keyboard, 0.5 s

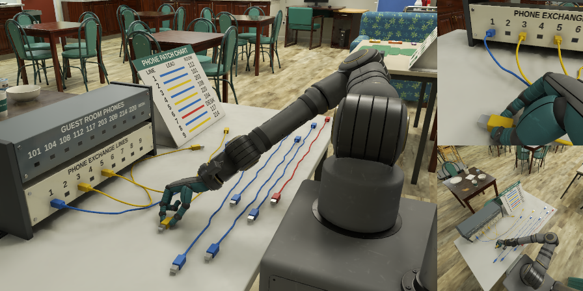R -111 478 715, -36 74 -56, -84 0 54, 5, tips 13 26 104, 13 50 106, 6 37 58. Base. Camera 1312, 0 39 92, 100 0 0

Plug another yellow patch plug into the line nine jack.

> d4 r20 w15 e4 x5 middle 0 0 -4
